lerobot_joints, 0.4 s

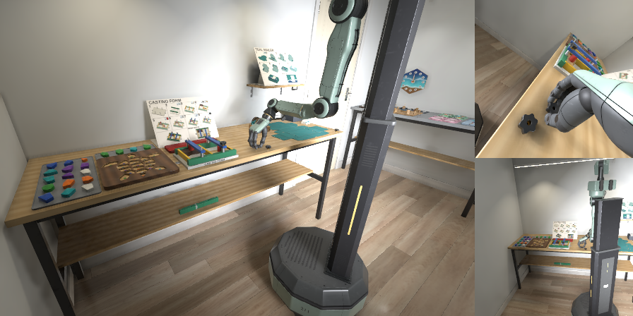R joints 25 -1 91 38 -88 -88, 457 -34 21, 1 2 -100, 47 88 2, 24, tips 20 35 148, 31 77 149, 7 79 150, -14 48 75. Torso joints 832. Base. Camera -40 1166 488, 43 -81 -39, -88 -47 1
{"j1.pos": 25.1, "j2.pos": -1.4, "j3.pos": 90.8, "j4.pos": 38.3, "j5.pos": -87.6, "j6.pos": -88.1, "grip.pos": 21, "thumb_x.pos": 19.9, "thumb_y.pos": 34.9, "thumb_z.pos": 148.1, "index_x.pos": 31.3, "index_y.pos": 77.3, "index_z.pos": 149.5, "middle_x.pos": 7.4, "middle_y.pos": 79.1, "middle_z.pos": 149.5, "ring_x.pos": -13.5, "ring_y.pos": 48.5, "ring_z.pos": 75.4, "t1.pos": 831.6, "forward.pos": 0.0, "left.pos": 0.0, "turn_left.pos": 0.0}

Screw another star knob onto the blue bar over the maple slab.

{"j1.pos": 18.0, "j2.pos": 1.3, "j3.pos": 93.7, "j4.pos": 36.8, "j5.pos": -84.9, "j6.pos": -75.3, "grip.pos": 8, "thumb_x.pos": 21.7, "thumb_y.pos": 54.6, "thumb_z.pos": 142.2, "index_x.pos": 29.0, "index_y.pos": 66.7, "index_z.pos": 146.7, "middle_x.pos": 7.7, "middle_y.pos": 68.0, "middle_z.pos": 145.5, "ring_x.pos": -13.5, "ring_y.pos": 49.5, "ring_z.pos": 71.4, "t1.pos": 831.7, "forward.pos": 0.2, "left.pos": 0.0, "turn_left.pos": 0.0}
